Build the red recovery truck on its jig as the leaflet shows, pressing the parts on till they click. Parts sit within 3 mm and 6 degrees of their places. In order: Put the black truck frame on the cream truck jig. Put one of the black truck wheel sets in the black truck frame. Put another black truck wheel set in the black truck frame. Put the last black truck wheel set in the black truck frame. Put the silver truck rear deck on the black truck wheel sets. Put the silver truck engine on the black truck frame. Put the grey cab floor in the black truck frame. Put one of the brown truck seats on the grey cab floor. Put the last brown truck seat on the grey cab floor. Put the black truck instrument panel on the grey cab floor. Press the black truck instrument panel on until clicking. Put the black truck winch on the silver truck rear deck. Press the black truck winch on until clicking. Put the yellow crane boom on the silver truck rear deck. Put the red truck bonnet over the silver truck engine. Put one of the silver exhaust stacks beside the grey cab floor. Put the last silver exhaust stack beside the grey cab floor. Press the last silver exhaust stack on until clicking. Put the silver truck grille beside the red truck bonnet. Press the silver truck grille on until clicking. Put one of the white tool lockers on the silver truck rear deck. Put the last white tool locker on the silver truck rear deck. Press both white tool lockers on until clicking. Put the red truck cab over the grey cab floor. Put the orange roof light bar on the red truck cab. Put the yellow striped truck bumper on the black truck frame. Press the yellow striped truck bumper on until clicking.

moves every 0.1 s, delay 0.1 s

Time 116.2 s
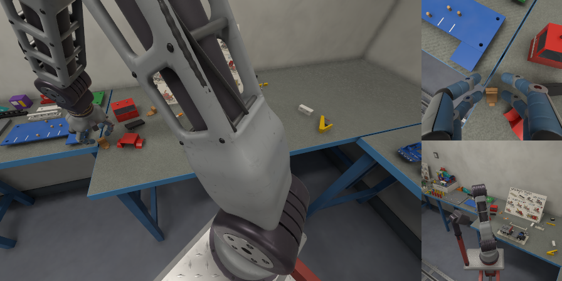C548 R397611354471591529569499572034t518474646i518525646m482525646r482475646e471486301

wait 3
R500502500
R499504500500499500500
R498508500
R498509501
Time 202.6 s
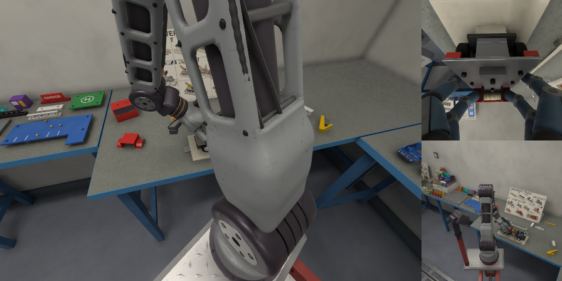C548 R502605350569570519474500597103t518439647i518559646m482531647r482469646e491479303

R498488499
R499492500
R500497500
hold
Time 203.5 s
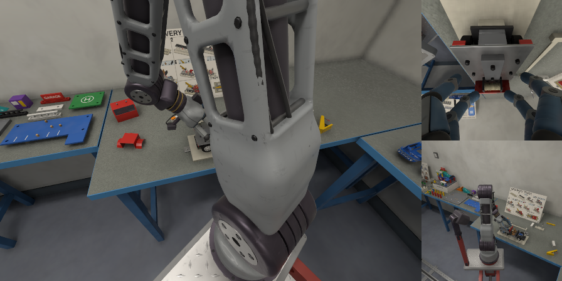C548 R502600350567572518474500597101t518441647i518559646m482530647r482469646e495477299

R501496501496500512500t500513500i500489500m500488500r500511500
R502496501496500512500t500512500i500488500m500495500r500510500
R501496501496500512500t500511500i500488500m500495500r500505500
R501496500497500512500t500511500i500488500m500497500r500504500
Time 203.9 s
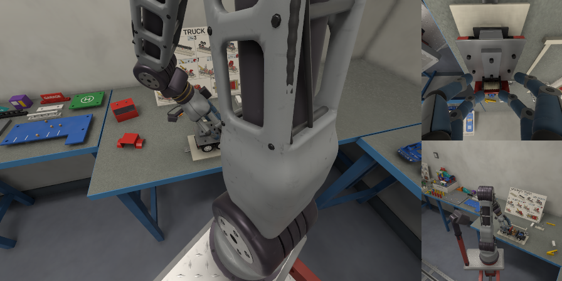C548 R502599350554583514474500597069t518461647i518546646m482518647r482480647e503475293

R501497501497500512500t500511500i500488500
R502498501497500512500t500512500i500488500
R502498501496500512500t500512500i500488500
R502498500496500512500t500506500i500488500
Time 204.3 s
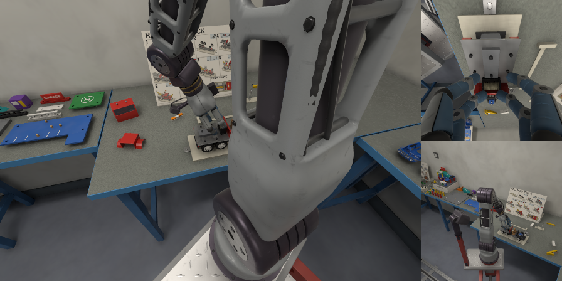C548 R501598351540591510474500597041t518475647i518532646m482516647r482484647e509473287

R502498500496500512500t500505500i500488500
R502498501497500513500t500504499i500496499m500495499r500505499
R502499501497500512500t500515494i500483493m500480491r500520491
R502502501498500507500t500501500i500499500m500501500r500499500
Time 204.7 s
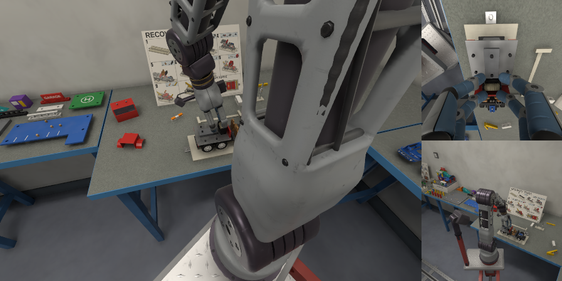C548 R502598351523597506474501597020t518483647i518520646m482515647r482485646e513472283

R501504500i500498502r500495502
R500506500
R500506500
R500507500r500496501
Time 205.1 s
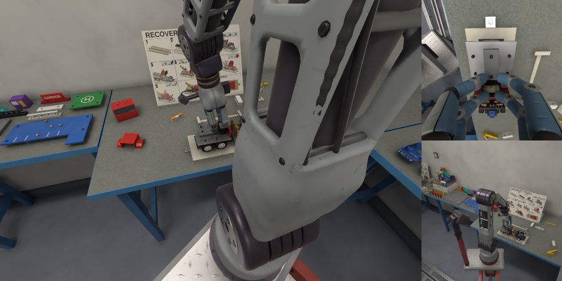C548 R502599351517598504474501597015t518485646i518516647m482512645r482488645e513472283

R500508499m500505502r500495502
R500510499
R500510499499500501500m500506503r500494503
Rm500507504
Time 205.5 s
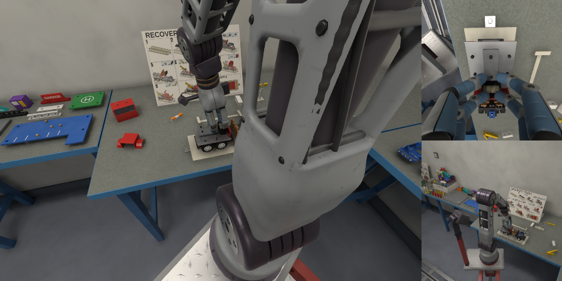C547 R502599351518598505474500597015t518484647i518516647m482512645r482487644e513472284

R500510499m500508504r500493504
hold
Rm500509505r500492505
Rm500510505
Rm500511505r500491505
Rm500512505r500490505
R500508499t500497500i500503500m500517505r500485505
R499502499t500493500i500507500m500522505r500480505
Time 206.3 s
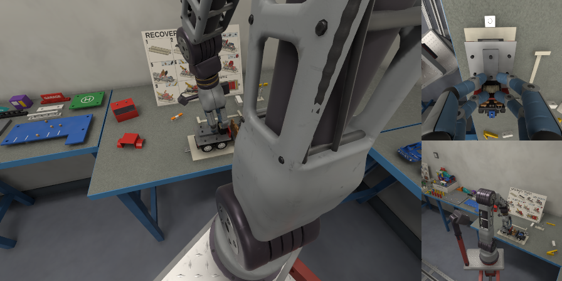C547 R502599351518598504474500597015t518484647i518516647m482512645r482487645e513472284

R499495499t500490500i500510500m500528504r500474504
R500487500t500489500i500512500m500534502r500468503
R507483502500502501500t500489500i500512500m500535499r500466500
R519480504501505501500t500489500i500512500m500509498r500491498
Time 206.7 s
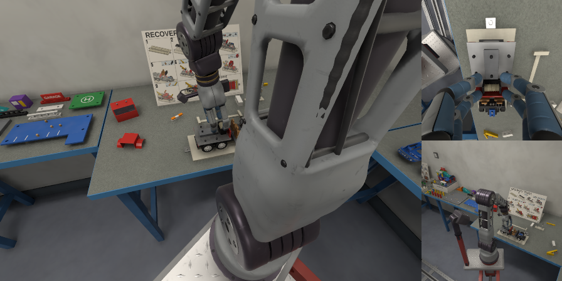C548 R502596351517598504474501597034t518475647i518525647m482534649r482467649e514472281

R534487508501509502500t500489500i500512500m500499499r500500498
R550498512501514502500m500493500r500506499
R560508515501520502500m500495500
R566511515501523502500
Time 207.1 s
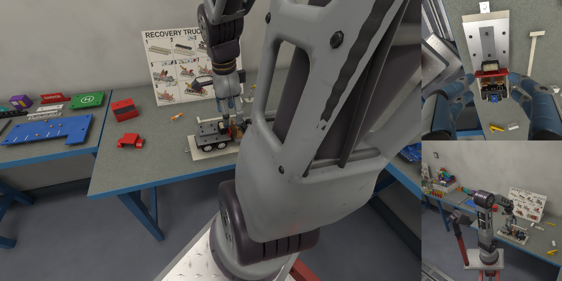C548 R514592354515599503486499599060t518462647i518538647m482543647r482458647e516472278

R567512515501525502500
R568512515501527502500r500501500
R568512516501528502500
R568511516501528501500
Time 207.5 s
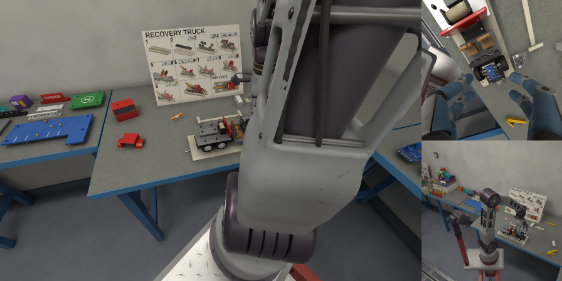C548 R540596359511599500520498598063t518460647i518540647m482541647r482459647e520473289

R568511516501528501500
R568511516500528501500
R568511516500527501500
R567511516500526500500
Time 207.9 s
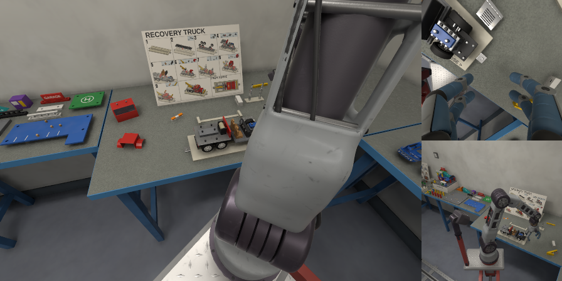C548 R567600366507600497556499583063t518460647i518540647m482541647r482460647e531477303

R566510515500525500500
R564510516499522500500
R555513513499518500500
R541519510499513500500
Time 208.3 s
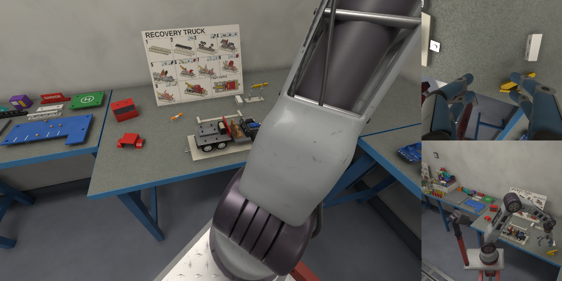C548 R593604372504600494581501559063t518460647i518540647m482541647r482460647e547485314

R525522505500507499500
R511522503500503499500
R503516500
R500509500
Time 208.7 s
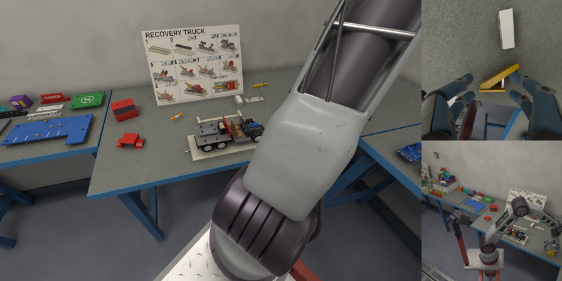C548 R605612374503600493587501549063t518460647i518540647m482541647r482460647e556492321

hold
hold
hold
Rt500486500i500510500m500500499r500499500
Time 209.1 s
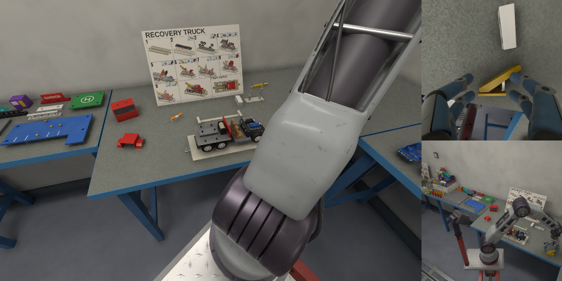C548 R605614374503600493588501548063t518460647i518540647m482541647r482460647e557493322

Rt500492501
Rt500485499i500510500m500501500
Rt500488498i500510499
Rt500488498i500510499
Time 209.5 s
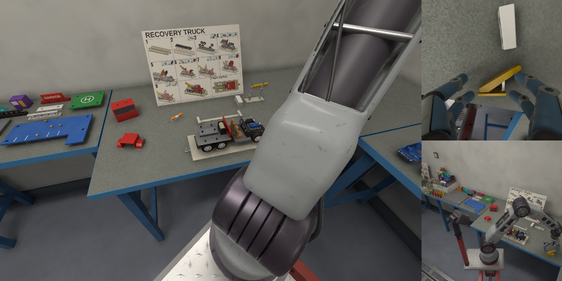C548 R605614374503600493588501548086t518448647i518550647m482541646r482459647e557493322

Rt500492499i500510499
Rt500495500i500510498
Rt500496500i500510498
Rt500496500i500510498
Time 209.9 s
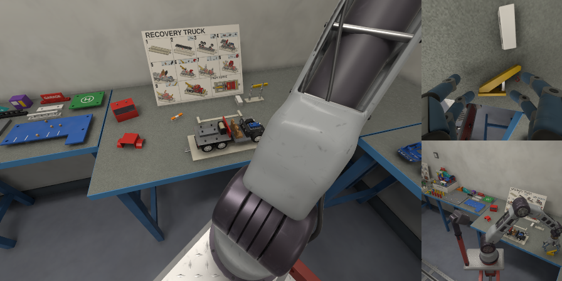C548 R605614374503600493588501548109t518437646i518561646m482541647r482459647e557493322

Rt500496500
Rt500496500i500506499
Rt500496500i500505499
Rt500495499i500505499
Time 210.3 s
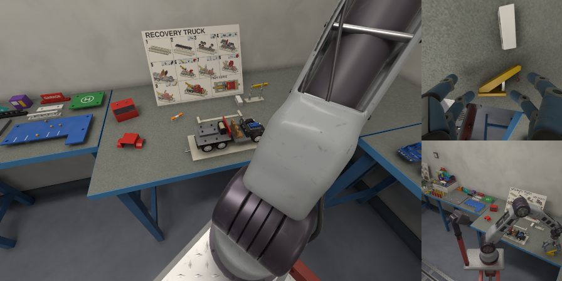C548 R605614374503600493588501548123t518431645i518570644m482541647r482459647e557493322

Rt500503503i500499502
Rt500496499i500504499
Rt500494499i500504499
Rt500491497i500507498
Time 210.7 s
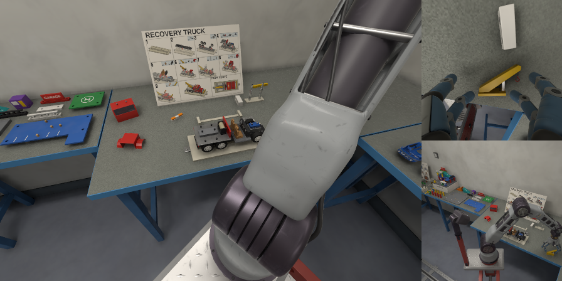C548 R605614374503600493588501548126t518429646i518574644m482541647r482459647e557493322

Rt500494498
Rt500494498i500504499
Rt500494498i500504499
Rt500495498i500504498
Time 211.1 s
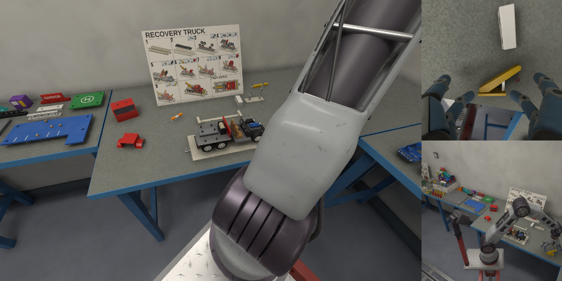C548 R605614374503600493588501548126t518419643i518580642m482541647r482459647e557493322

Rt500495497i500504498
Rt500495497i500504498
hold
hold
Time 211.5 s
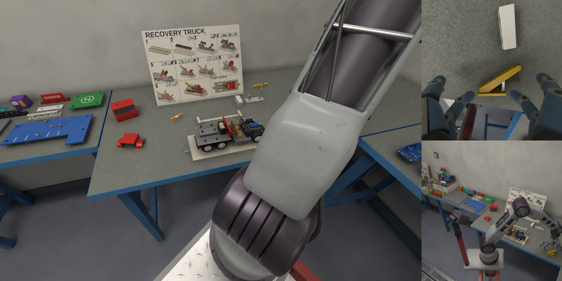C548 R605614374503600493588501548126t518413640i518585640m482541647r482459647e557493322

R499502500t500499500i500502499
R499504500499500499500t500499500i500502499
R500508500t500498499i500502499
R500511500t500497498i500502499
R500512499t500496498
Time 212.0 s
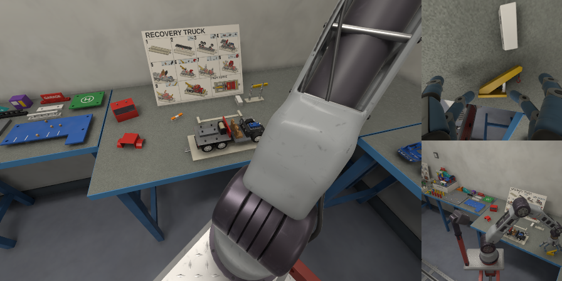C548 R605616374504600492588500548126t518411639i518588639m482541647r482459647e557493323

R500509499i500502500
R501506500t500497498i500502499
Rt500497498i500502499
R500502500i500502499
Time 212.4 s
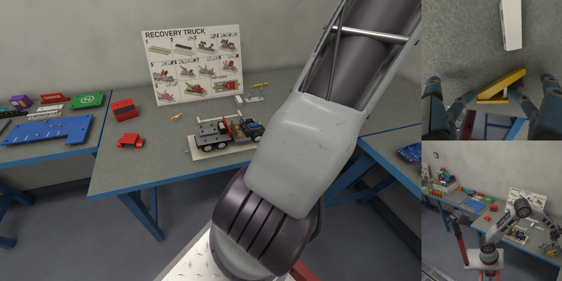C548 R605619374504600492588501548126t518406637i518590638m482541647r482459647e558495324

Rt500499499i500502499
hold
hold
Rm500492500r500509500
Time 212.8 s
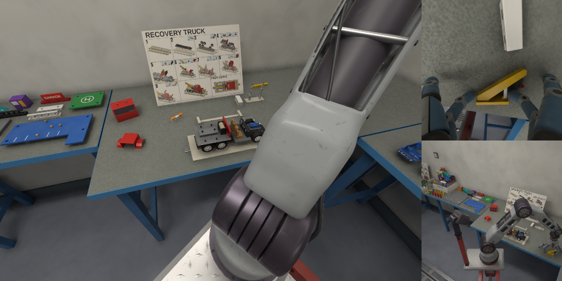C548 R605620374504600492588501548126t518405635i518592637m482541647r482459647e558495324

Rt500501501
Rm500492500
Rt500501500m500493500r500506500
Rt500500499m500492499r500508499
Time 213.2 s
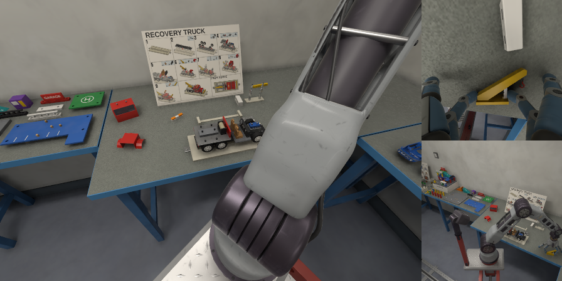C548 R605620374504600492588501548126t518405636i518592637m482535647r482466647e558495324

Rm500492499r500509498
Rt500501500r500509499
Rt500502502
Rt500503503r500509499
hold
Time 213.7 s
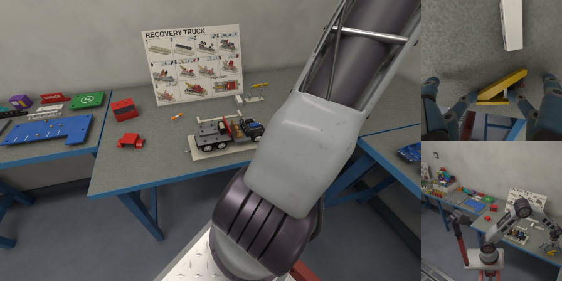C548 R605620374504600492588501548126t518406636i518592637m482535647r482467647e558495324

hold
R501497498508500505500
R502495496517500510500
R504493493522500512500
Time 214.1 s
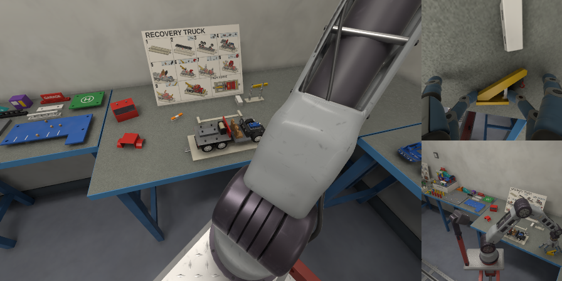C548 R605620374502600495587501549126t518409638i518592637m482535647r482467647e559494323

R504495494523500512500
R505495493524501513500
R505495491525501514500
R505496490526500514500
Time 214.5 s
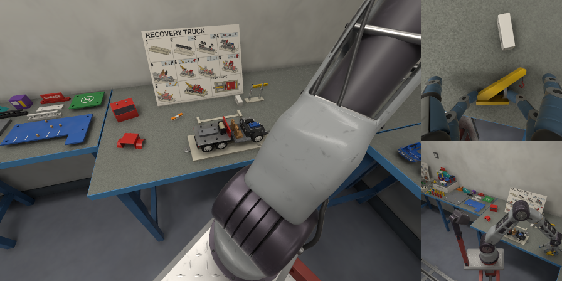C548 R606617373485595526588501548126t518409638i518592637m482535647r482467647e564491313

R505498491527500514500
R505499492524500513500
R505500493520500511500
R504501494514500507500
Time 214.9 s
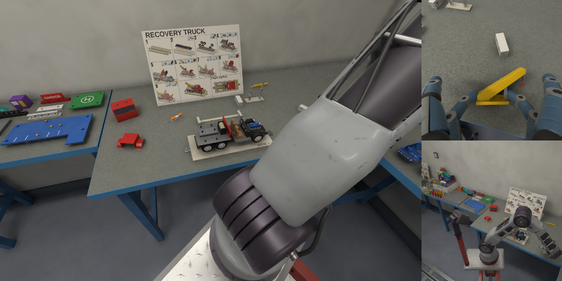C548 R607615370469577557588500547126t518409638i518592637m482535647r482467647e574495305

R503502495508500504500
R502502496503500502500
R501502497
R500502498
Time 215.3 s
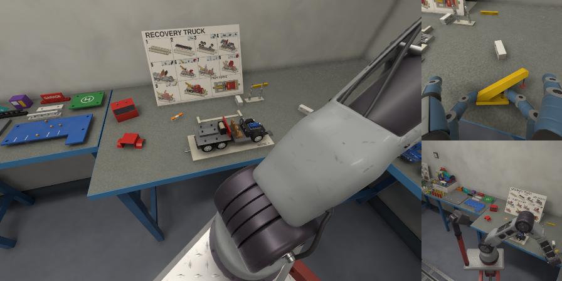C548 R609615368465566567588500547126t518409638i518592637m482535647r482467647e580498303

hold
hold
hold
Rt500496497m500506500r500492500
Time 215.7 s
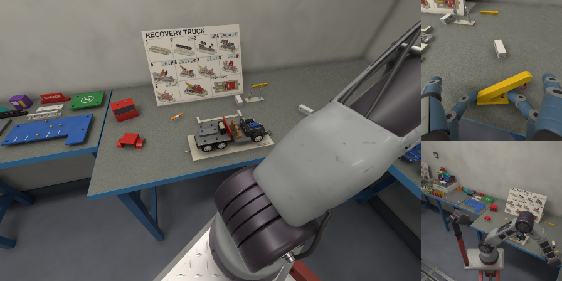C548 R609615368465566567588500547126t518409638i518592637m482535647r482467647e581498302

Rm500508500
Rm500509500r500491500
Rm500504500r500495500
Rm500499500r500500499
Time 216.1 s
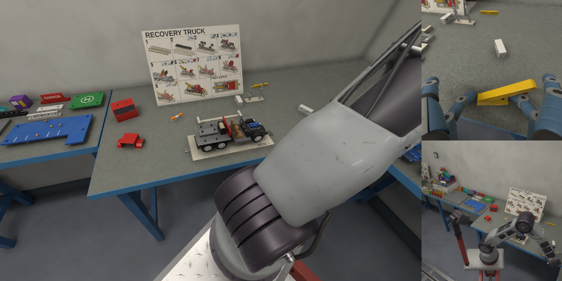C548 R609616368465566567588500547126t518405635i518592637m482541647r482460647e581498302

R500500500m500497500r500502500
hold
Rr500501500
hold
Rt500501501
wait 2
R503496495t500500499
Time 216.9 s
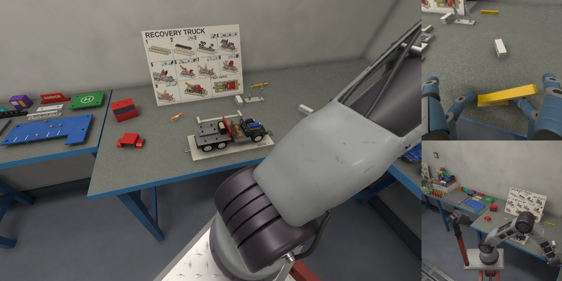C548 R609616368464566566588500547126t518405636i518592637m482540647r482461647e581498303

R505492490
R508489486t500500499
R508489486t500501501
R506493490t500503502
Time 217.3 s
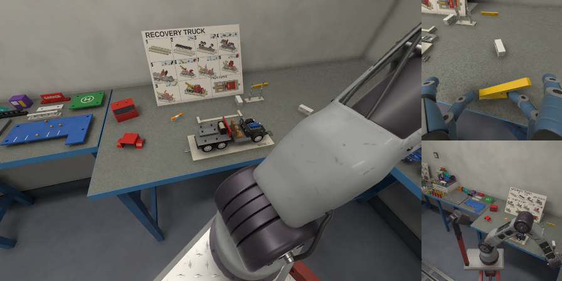C548 R611613364465566566588500547126t518406635i518592637m482540647r482461647e580497300

R502497496
Rt500501501
Rt500501501
hold
R500497500499501500500t500522510i500478510m500496500r500504500
R500492500498502501500t500525509i500475509m500493499r500507499
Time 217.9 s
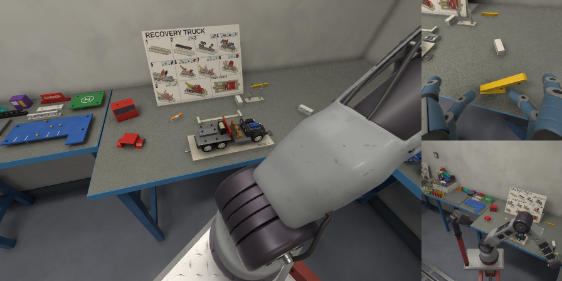C548 R612611362464566566588500547126t518408637i518592637m482540647r482461647e580496298

R500489500494505503500t500525507i500474508m500490500r500510500
R500490501489509505500t500516502i500484502m500489500r500511500
R500491501484515507500t500512500i500488500m500488500r500512500
R499491501480519509500t500511500i500489500m500494500r500505500
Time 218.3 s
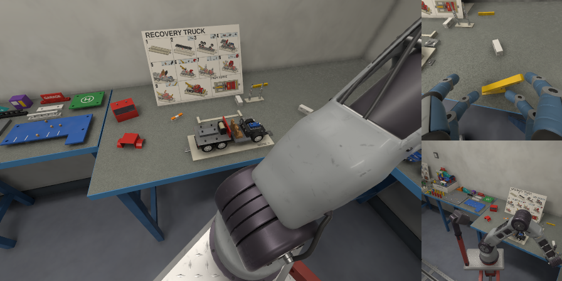C548 R612608362466570563591507541112t518437647i518565647m482531647r482470647e576493298

R499491502477523509500t500511500i500488500m500494500r500505500
R499491502476525508500t500511500i500488500m500496500r500503500
R499491502477527507500t500511500i500488500
R499491502478527506500t500511500i500488500r500502500
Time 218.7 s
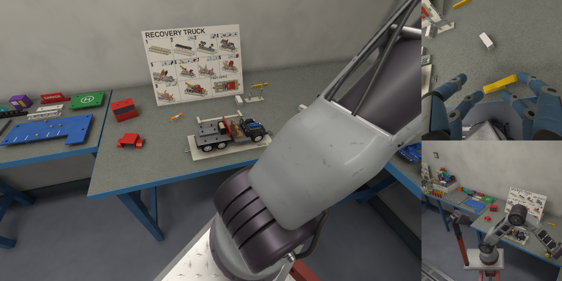C548 R612605362474583549596526507085t518450647i518551647m482523647r482477647e567488299

R499491503479528504500t500511500i500488500
R500491503479528502500t500511500i500488500
R499492504480529501500t500511500i500488500
R499494505482530500500t500512500i500488500
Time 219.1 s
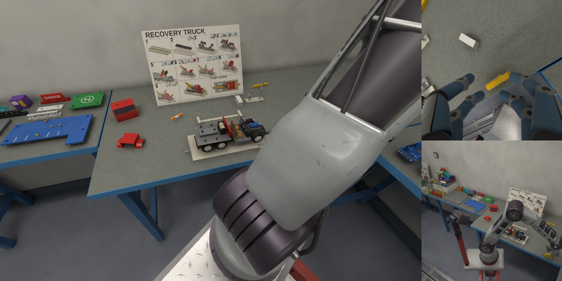C548 R612602362484594530589527463058t518464647i518538647m482521647r482479647e560485302

R499495507483529498500t500512500i500488500
R499498508484528497500t500505500i500494500
R499499509486525497500t500504500i500495500
R499500507489522496500t500502499i500498499m500497499r500503499
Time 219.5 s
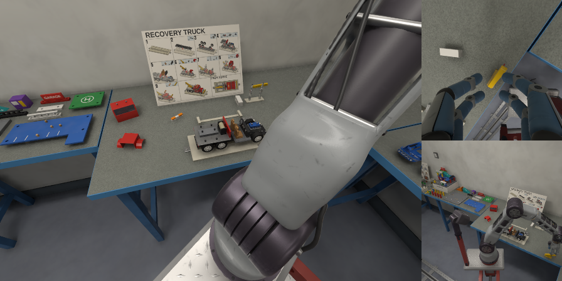C548 R612600364494599511567512427031t518477647i518525647m482521647r482479647e556485306

R500504504492516497500t500508498i500491498m500490497r500510497
R500509502496509498500t500501500i500498500m500501500r500499500
R500510500498504499500i500499501m500503501r500497501
R499506500
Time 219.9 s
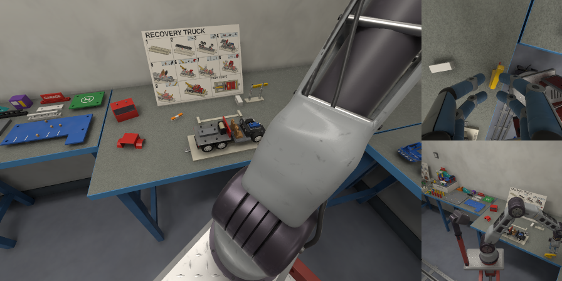C548 R612601366499600500548501413021t518482646i518519645m482515645r482484645e556487311

hold
Rm500501500
hold
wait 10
R499495499500502500500
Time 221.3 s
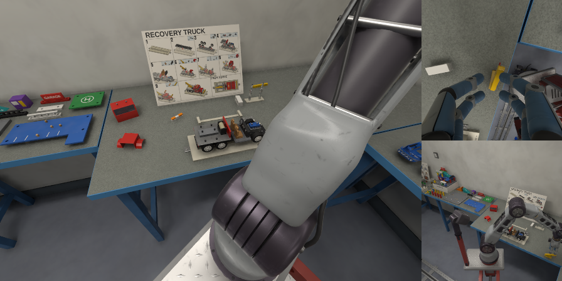C548 R612603366499600499548500412026t518479647i518521647m482521647r482479647e556487312

R498490497500506500500
R495490492500513500500
R493496489500518500500
R494504491500515500500
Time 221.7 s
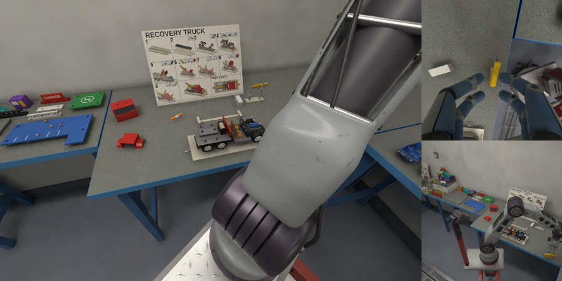C548 R610600364499600499537500407026t518479647i518521647m482521647r482479647e555486310

R497510496500508500500
R499509499500503500500
hold
hold
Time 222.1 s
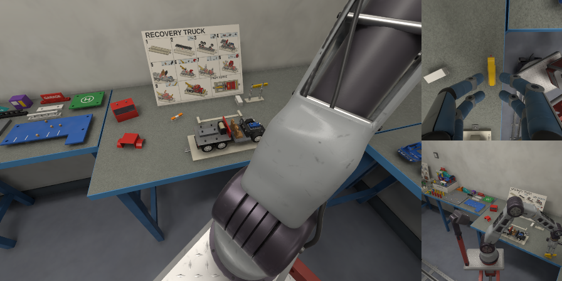C548 R609603362499600500526500403026t518479647i518521647m482521647r482479647e554485309

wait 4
R500503500
R500507500
R500512500
R500516500
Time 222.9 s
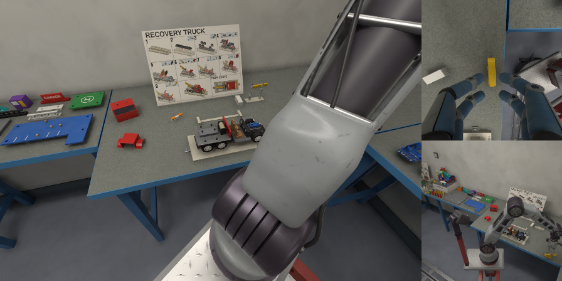C548 R609604362500600500526500403026t518479647i518521647m482521647r482479647e555486309

R500520500
R500521500
R500520500
R500518500
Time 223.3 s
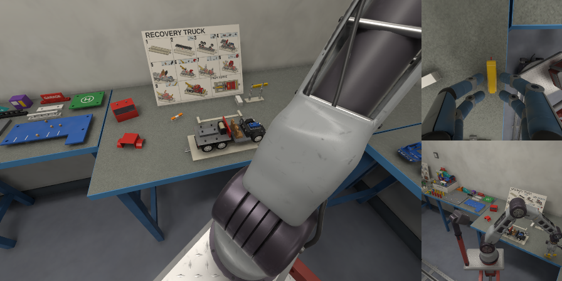C548 R609612362499600499526500403026t518479647i518521647m482521647r482479647e558488312

R500515500
R500512500
R500508500
R500505500
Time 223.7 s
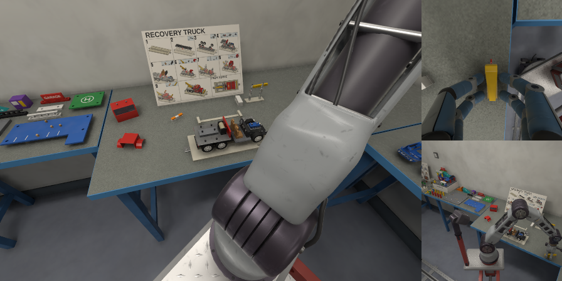C548 R609618362500600500526500403026t518479647i518521647m482521647r482479647e560490315

hold
hold
hold
Rt500504500i500496500m500496500r500503500
Rt500505500i500495500m500495500r500505500
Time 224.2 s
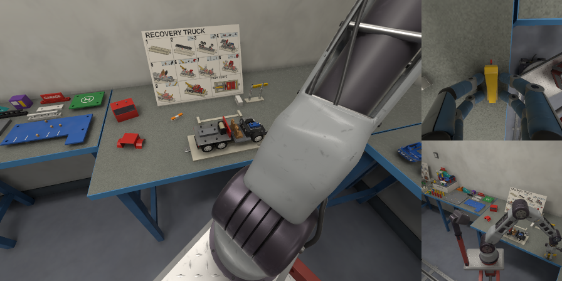C548 R609619362500600500526500403026t518479647i518521647m482521647r482479647e561491315

Rt500505500i500495500m500495500
Rt500505500i500495500m500495500r500505500
Rt500505500i500495500m500495500r500505500
Rt500505500i500495500m500495500r500505500
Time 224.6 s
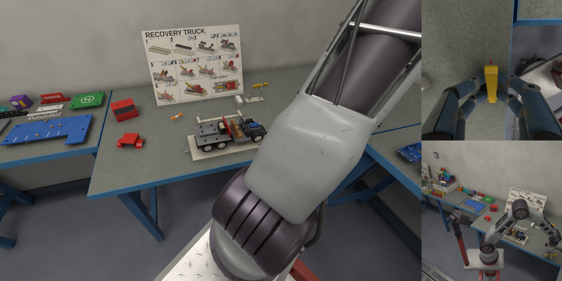C548 R609619362500600500526500403013t518486647i518515647m482515647r482484647e561491315

Rt500505500i500494500m500495500r500505500
Rt500505500i500494500m500499500r500501500
Rt500505500i500497500
Rt500504498i500493497m500492497r500508497
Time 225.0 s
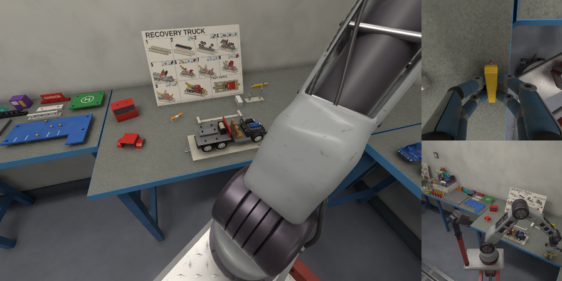C548 R609619362500600500526500403006t518490647i518512648m482513648r482486647e560491315

Rt500509495i500484492m500483493r500517493
Rt500515491i500476487m500475488r500524488
Rt500516491i500475486r500524488
Ri500475487m500476488
hold
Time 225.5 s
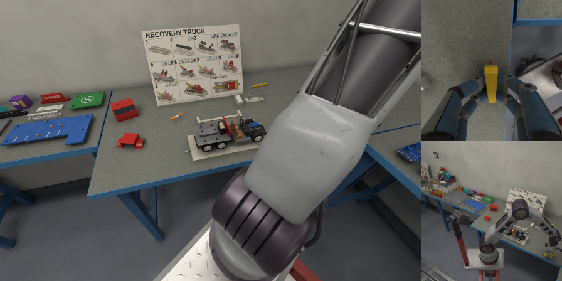C548 R609619362500600499526500403006t518490647i518512647m482512647r482487647e560491315

hold
R499492500
R495484499500499500500
R483480498500491500500
R469482496499481500500
R454482495500469500500
